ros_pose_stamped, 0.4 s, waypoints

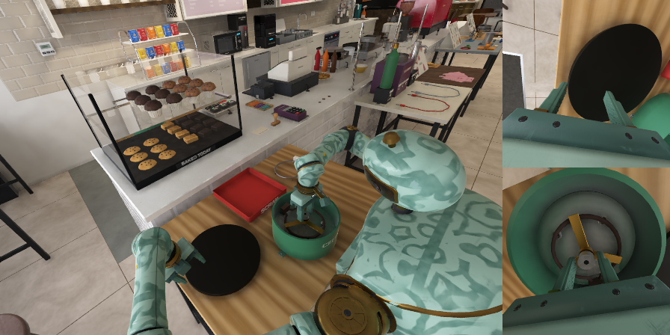R 394 -47 99, 0 0 -100, 7 100 0, 39. L 533 345 68, 0 -31 -95, 0 -95 31, 69. Base. Camera 90 442 730, 61 -52 -59, -69 -72 -8
right_pose: {position: {x: 0.3940, y: -0.0467, z: 0.0986}, orientation: {x: 0.033, y: 0.999, z: 0.001, w: 0.002}}
right_gripper: {position: 0.0390}
left_pose: {position: {x: 0.5331, y: 0.3452, z: 0.0678}, orientation: {x: 0.988, y: 0.001, z: 0.002, w: 0.155}}
left_gripper: {position: 0.0687}
base: {forward: 0.0000, left: 0.0000, turn_left: 0.000}

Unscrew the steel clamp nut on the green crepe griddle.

right_pose: {position: {x: 0.3942, y: -0.0467, z: 0.0993}, orientation: {x: 0.397, y: 0.918, z: 0.001, w: 0.001}}
left_pose: {position: {x: 0.5331, y: 0.3453, z: 0.0678}, orientation: {x: 0.988, y: 0.002, z: 0.002, w: 0.155}}
base: {forward: 0.0001, left: 0.0002, turn_left: 0.000}
